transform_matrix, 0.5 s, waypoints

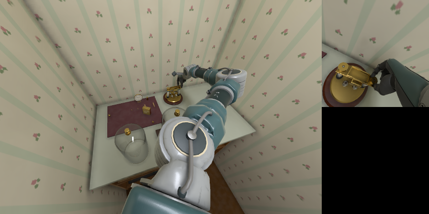R 141 -823 136, 1 1 -100, 44 -90 -1, 2, tips 2 35 123, 23 60 125, 7 44 69, -10 41 62, -22 40 56. Base. Head -73 49. Camera 73 -83 698, 20 -63 -75, -95 -30 0
matrix: 0.900 0.435 0.005 0.141 0.435 -0.900 0.014 -0.823 0.011 -0.010 -1.000 0.136; gripper: 0.002; thumb: 0.002 0.035 0.123; index: 0.023 0.060 0.125; middle: 0.007 0.044 0.069; ring: -0.010 0.041 0.062; little: -0.022 0.040 0.056
base: 0.000 0.000 0.000
head: -1.266 0.850

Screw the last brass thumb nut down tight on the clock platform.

matrix: 0.903 0.430 0.004 0.141 0.430 -0.903 0.014 -0.823 0.010 -0.011 -1.000 0.136; gripper: 0.000; thumb: 0.016 0.043 0.121; index: 0.017 0.054 0.122; ring: -0.010 0.041 0.061; little: -0.021 0.040 0.056
